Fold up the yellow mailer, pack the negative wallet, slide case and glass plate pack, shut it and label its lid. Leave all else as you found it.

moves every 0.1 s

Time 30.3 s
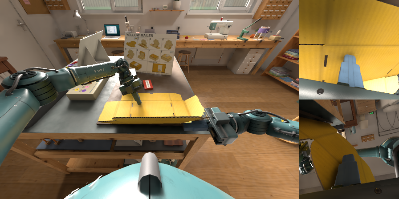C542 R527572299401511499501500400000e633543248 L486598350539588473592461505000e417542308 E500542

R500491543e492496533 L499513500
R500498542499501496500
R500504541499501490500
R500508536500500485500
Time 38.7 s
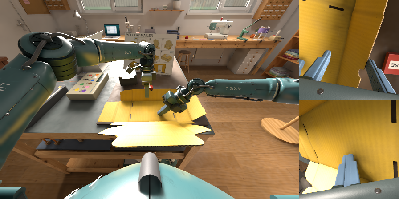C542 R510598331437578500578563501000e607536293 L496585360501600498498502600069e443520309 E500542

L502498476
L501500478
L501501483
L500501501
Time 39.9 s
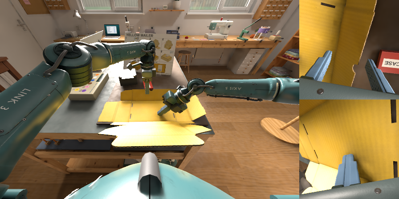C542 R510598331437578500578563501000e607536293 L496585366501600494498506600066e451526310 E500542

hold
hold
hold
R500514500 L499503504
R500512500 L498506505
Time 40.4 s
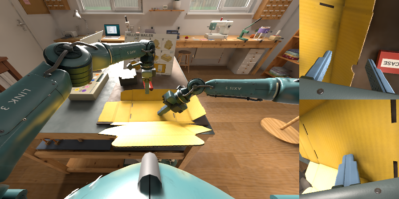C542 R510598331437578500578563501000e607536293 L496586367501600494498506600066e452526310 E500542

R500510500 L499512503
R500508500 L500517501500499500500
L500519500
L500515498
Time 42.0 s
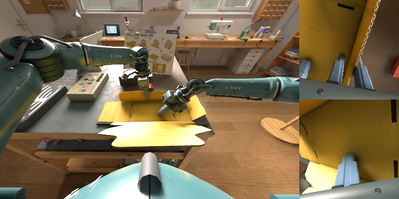C542 R510598331438578500578562501000e607536293 L496590356515599496497504600015e433522309 E500542

L498513506499500495500
L495513504
hold
R500507500
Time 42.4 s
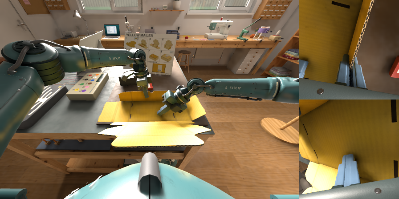C542 R510598331437578500578562501000e607536293 L496591358519598496498504600003e432524309 E500542

R500499500 L496511501
R502489501 L496512501
R512478506 L496513501
R522472513 L496514501
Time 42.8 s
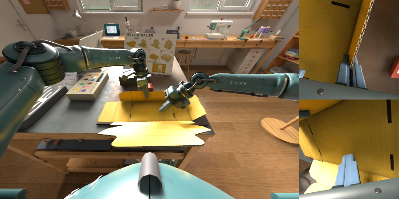C542 R514591332438579500579562501000e608534292 L496591358519598496498505600003e432525309 E500542

R529472520500499500500
R532472525
R534474531
R534479536
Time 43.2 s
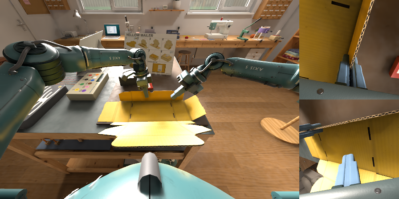C542 R528579344438579500579562501000e612532288 L496591358519598496498505600003e432525309 E500542

R532488540499499500500
R529496541
R525503540
R520506535
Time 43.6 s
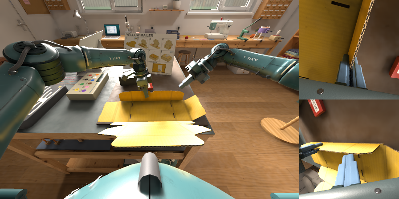C542 R540577361438578498578562502000e607533293 L496591358519598495498505600003e432525309 E500542

R512506521
R504503508
L496514500
hold
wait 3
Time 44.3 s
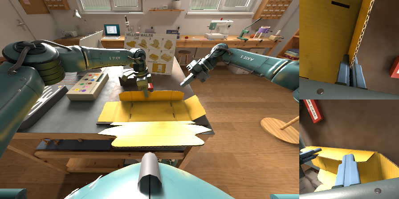C542 R542578365438579499579562502000e604534295 L496591358519598496498505600003e432525309 E500542

R499502502
R499502502500499500500
hold
hold
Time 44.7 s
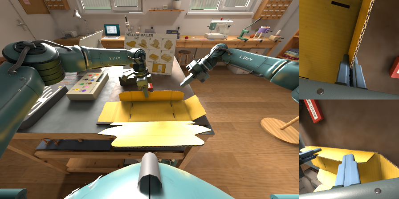C542 R542578365438579498578562503000e604534296 L496591358519598496498505600003e432525309 E500542

R500512501
R500523500e501507500
R500528500e501507499
R500526499
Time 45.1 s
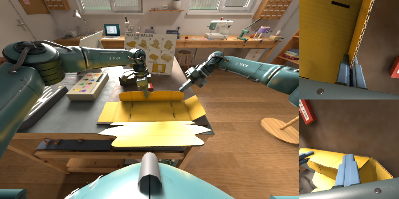C542 R542587365438579498578562503000e604537296 L496591358519598496498505600003e432524310 E500542

R500518493
R501509486
R500503480
R498501477
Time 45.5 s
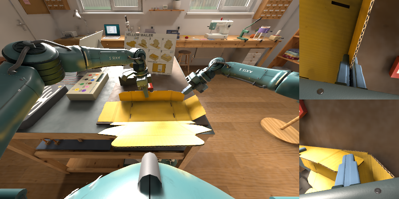C542 R542590357438578499578562503000e608538292 L496590358519598496498505600003e432525309 E500542

R493500476
R487500476
R479500480
R474500485
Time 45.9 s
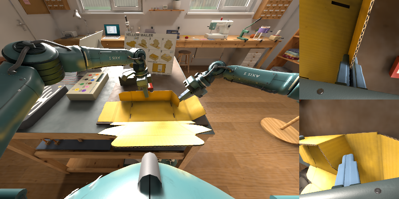C542 R535590348438579499579562503000e613537287 L496590358519598496498505600003e432525309 E500542

R473500492
R474500498
R476501504
R477501508500500500500
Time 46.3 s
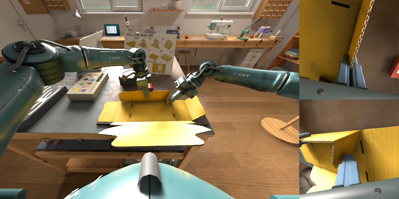C542 R525590347438579498579562503000e609536291 L496590358519598496498505600003e432525309 E500542

R480501512
R484502514
R489502513
R494501510
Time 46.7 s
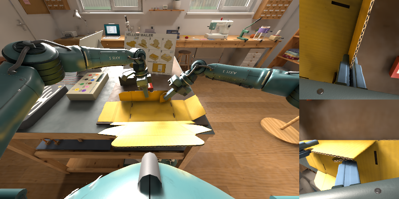C542 R519590352438579498579562503000e603537296 L496590358519598496498505600003e432525309 E500542

R503496499
R512488487
R518475482500501501500e523486480
R522466479500500502500e525484476
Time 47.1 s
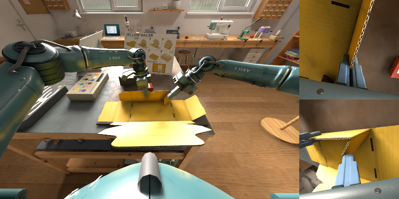C542 R524582346437578499578563502000e608534292 L496591358519598496498505600003e432525309 E500542

R530472469499500503500
R538485458499500504500
R542498451499500504500
R543508449499499503500
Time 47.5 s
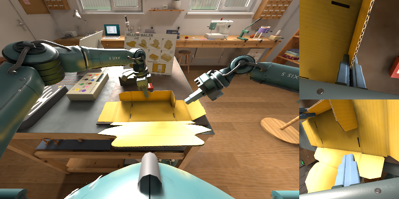C542 R541577327433575499574567502000e624534273 L496591358519598496498505600003e432525309 E500542

R540521453499499503500
R535533458499499503500
R519540471499499503500
R500540484499499503500
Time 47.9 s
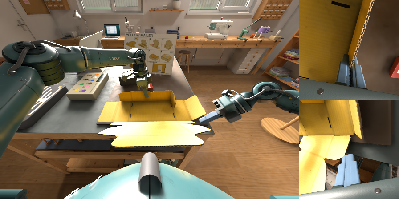C542 R553591312430571499571570502000e632540251 L496591358519598496498505600003e432525309 E500542

R484527493
R476509499500500500500
R479499506
R487495513e495496518
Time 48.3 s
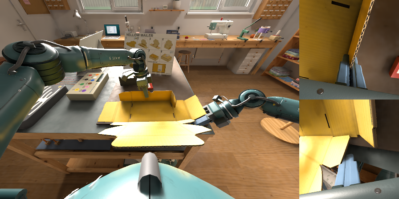C542 R545595312429571498571571502000e631541255 L496591358519598496498505600003e432525309 E500542

R494489520e495494518
R495486524e492495519
R491486526e491495522
R485487523
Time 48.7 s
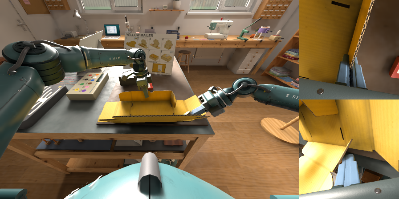C542 R541589321429571498571571502000e628538264 L496590358519598496498505600003e432525309 E500542

R478489518
R473492511
R472497504
R473501498
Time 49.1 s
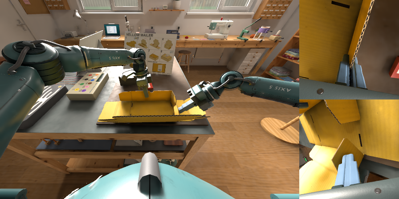C542 R530586325429571498571571502000e623537273 L496590358519598496497505600003e432525309 E500542

R474506494
R476511492
R481513491
R487513492
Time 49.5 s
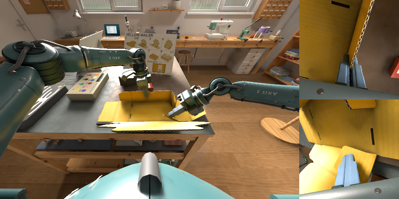C542 R521590321429571498571571502000e620537278 L496590358519598496498505600003e432525309 E500542

R492511493
R495507495
R502495502
R510483508e504492494
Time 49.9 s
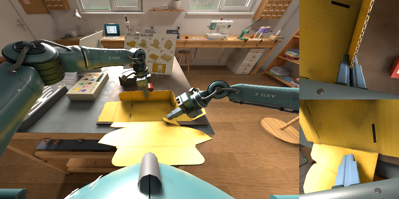C542 R520590320429571498571571502000e620537279 L496590358519598496498505600003e432525309 E500542

R518478512
R524479514
R525478519
R526478523500500500535
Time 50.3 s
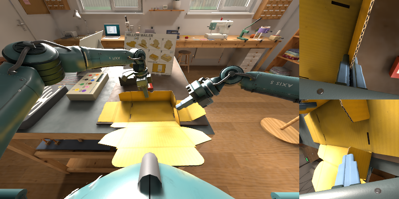C542 R530580327429571498571571502000e623535275 L496591358519598496498505600003e432525309 E500542

R532483520500500501500
R540489516499500503500
R547493516499500504500
R552497518500500504500
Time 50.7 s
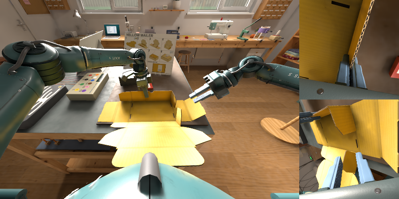C542 R549575334426567498567574502031e626536270 L496591358519598496498505600003e432525309 E500542

R553507519500500504500
R549516519499500504500
R533525516499500503500e498507506
R515529512500500503500e497506507
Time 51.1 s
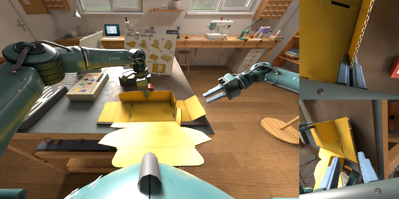C542 R567583341422563498562578502035e626540269 L496591358519598496498505600003e432525309 E500542

R505521507
hold
hold
hold
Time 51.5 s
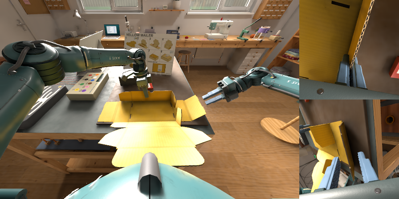C542 R568585342421562498562579502035e625540270 L496591358519598496497505600003e432525309 E500542

R487511501500500500492
R476520501500500500478
R477518501
R485512501
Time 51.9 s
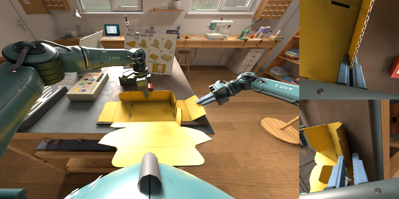C542 R560592342421562498562579502013e624542272 L496591358519598496497505600003e432525309 E500542

R488510501
R490509501499500500487
R494506501
R498502501500500500500
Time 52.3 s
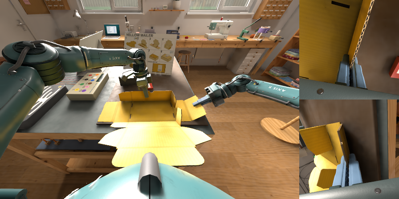C542 R556594342421561498561579501002e623543274 L496591358519598496497505600003e432525309 E500542

hold
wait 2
R498501501500500498500
R496493501500500491500
R493484501501500483500
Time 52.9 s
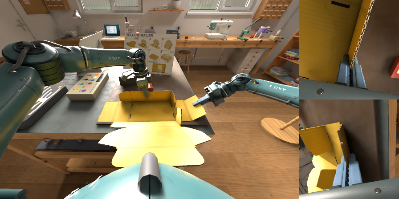C542 R556593342425566498566575501002e623542274 L496591358519598496497505600003e432525309 E500542

R488476501501499478500
R484474501501500476500
R479473501501500474500e479464523
R474474501501500473500
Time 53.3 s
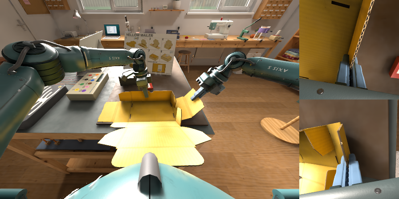C542 R551582342456590499590544502002e618529280 L496591358519598496497505600003e432525309 E500542

R469477501501499472500
R466483501501499472500
R463489501500500472500
R462494501500500473500
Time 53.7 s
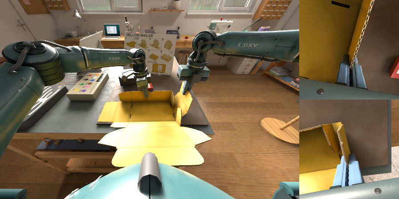C542 R538573342500600500600500502002e597512295 L496591358519598496497505600003e432525310 E500542

R464500501500500475500
R473505502500500481500
R498507502500499499500e496499501
R523508503499499518525e548509485
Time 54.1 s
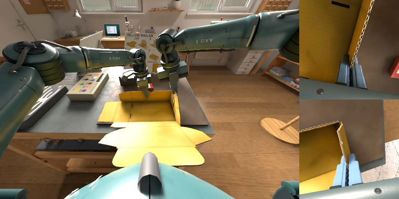C542 R530572341525597501597475503002e579507301 L496591358519598496498505600003e433525310 E500542

R535511503499500526500
R531512503499500525530
R524498501499500521500
R519484501499500515507
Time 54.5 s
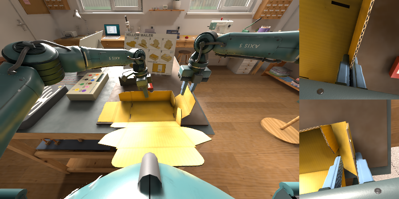C542 R542574342490599500599510503030e603515291 L496591358519598496498505600003e432525309 E500542

R513476502500500508500
R507474505500502503500
R494480514498513499500
R481489523495526497500
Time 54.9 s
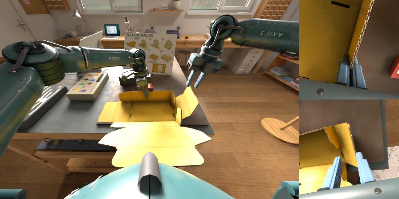C542 R545563345483598501598517495028e605513289 L496591358519598496497505600003e432525310 E500542

R472497527493538496500e462487522
R469503528493547496500e457488522
R468511524493551496500e457492520
R468519518493552496500
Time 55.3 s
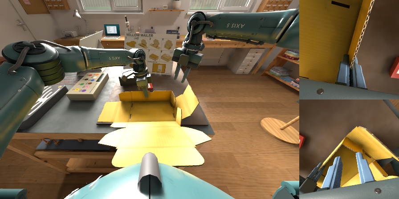C542 R532564355489599499574508434028e587509298 L496591358519598496497505600003e432525309 E500542

R471524511493550496500
R473527506493547496500
R476526504495538497500
R479523503496527498500
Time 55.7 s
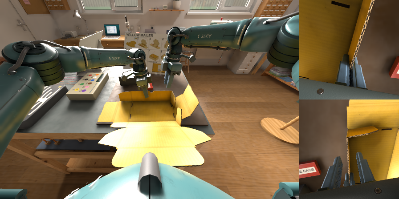C542 R520575358493600496516497401028e573511304 L496591358519598496497505600003e432525309 E500542

R488514502498515499500
hold
hold
hold
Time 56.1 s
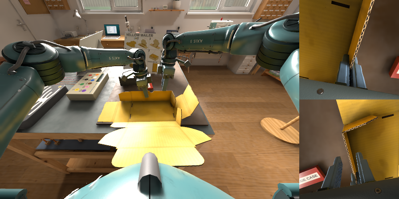C542 R517578358493600495502495400028e570512305 L496591358519598496497505600003e432525309 E500542

R500515501500499500492
R499529500500500500483
R499529500
R499522500
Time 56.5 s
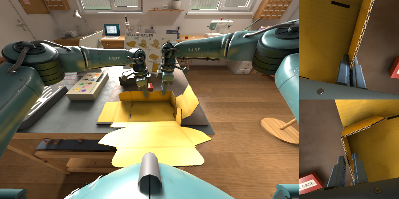C542 R517587358493600495502495400011e570516306 L496591358519598496497505600003e432525309 E500542

R500518500
R500517501500500500489
R500510501
R500505502
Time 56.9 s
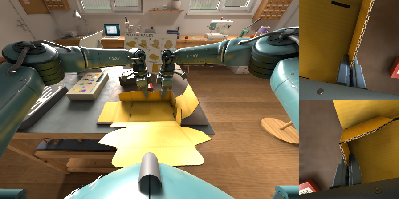C542 R517592358493600495502495400003e570518307 L496591358519598496497505600003e432525310 E500542

hold
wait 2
L497513501499500501515
R500507502 L497507501
R500509502 L499494502
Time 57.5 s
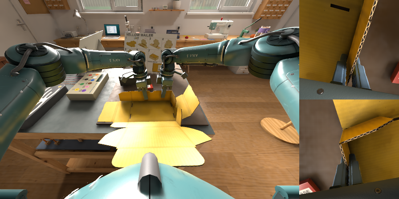C542 R517592358493600494502494400003e570518307 L495593357518598494497506600016e432526309 E500542

R500510501 L500477501
L500471501
L500470502
L498472504501502500482
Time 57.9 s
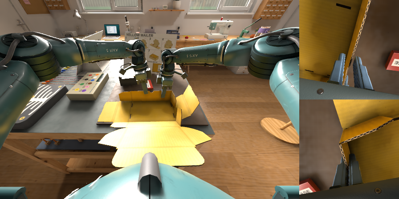C542 R517592358493600494502494400003e570519307 L495581358518598495497505600018e432520308 E500542

L489481506507514497500
L479491507512526493500
L471496508516535490500
L469497508518540488500e452510487
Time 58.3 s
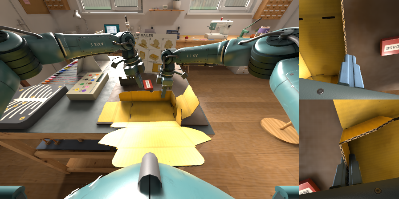C542 R517592358493600494502495400003e570519307 L487575360527596504531487594000e419519305 E500542

L466500508519542488500
L466503507520543488500
L467505506520542488500
L468507504519541489500
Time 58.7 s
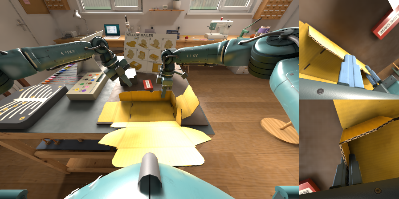C542 R517592358493600494503495400003e570519307 L472575363549587509573454550000e401529298 E500542

L470509503517538490500
L475508503515532491500
L486505503509519494500
L495502502503507498500
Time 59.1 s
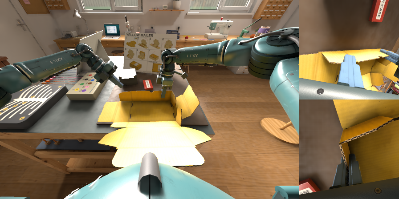C542 R517592358493600494503494400003e570519307 L462577363562579502579438503000e395538296 E500542

hold
hold
L501513500
L502525500
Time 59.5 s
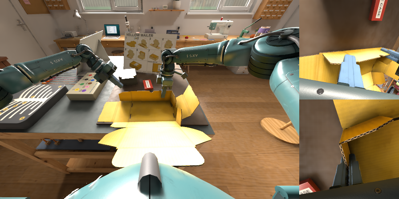C542 R517592358493600494502495400003e570519307 L462579363562579501579438502000e395539296 E500542

L502530500
L502527499
L501519493
L499509486
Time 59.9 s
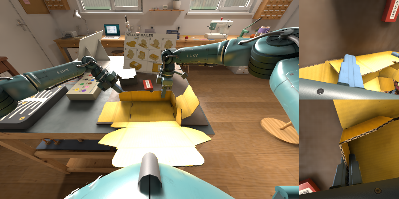C542 R517592358493600494502494400003e570519307 L462590362561579501579439502000e394543295 E500542

L500503480
L502501477
L508500475
L514500476
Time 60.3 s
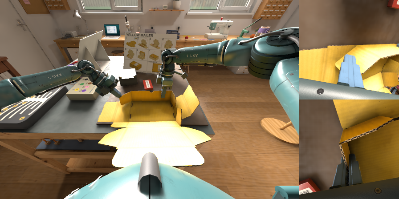C542 R517592358493600494503495400003e570519307 L464590352561579502579439502000e388543289 E500542

L521500481e498496498
Re500501500 L526500486e504495505
L528500493e509496509
L526501499
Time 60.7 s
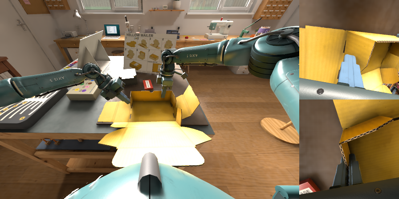C542 R517592358493600494502495400003e570518307 L474590345561579502579439502000e389541290 E500542

L525501505
L522501509
L519501513
L515502515
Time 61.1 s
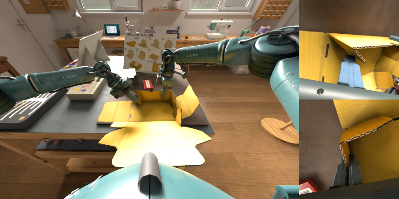C542 R517592358493600494502495400003e570518307 L484590348561579501579439502000e396541296 E500542

L510502514
L505501510
L497496498
L489489487
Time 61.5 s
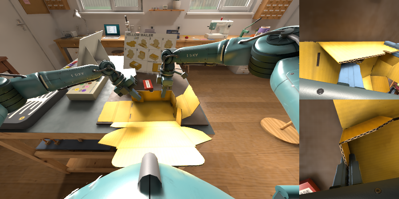C542 R517592358493600494502494400003e570518307 L486589351561579501579439502000e399541298 E500542

L484478484501500499500
L482470483500500498500
L477472475499500497500
L472480466499501497500
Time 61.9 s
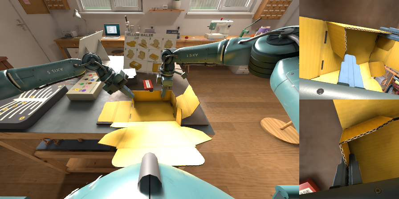C542 R517592358493600494502494400003e570518307 L478578342564577502577436502000e388537290 E500542

L467491460500501497500
L465501456500500497500
L465511455499500497500
L466519457499501497500
